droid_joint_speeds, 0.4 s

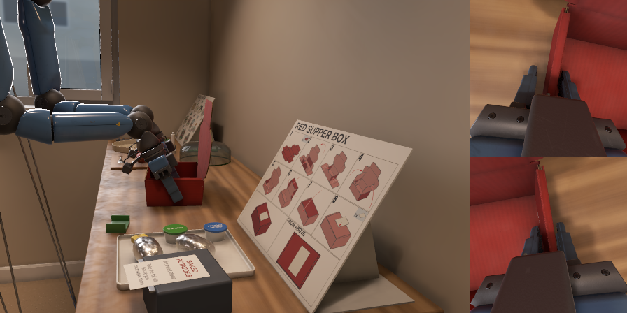R joints -19 2 89 -13 -65 19, 531 -111 30, 47 -6 -88, 2 -100 8, 26. L joints -16 -1 92 -9 -65 19, 523 123 32, 47 1 -88, 3 -100 0, 36. Torso joints 818. Base. Camera 527 -1199 359, 15 97 -19, 99 -14 4

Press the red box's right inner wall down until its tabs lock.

[0.02, -0.01, 0.01, 0.03, 0.00, -0.02, 0.80, 0.00, 0.00, 0.00, 0.00, 0.00, 0.00, 0.62, 0.000, 0.000, 0.000, 0.000]
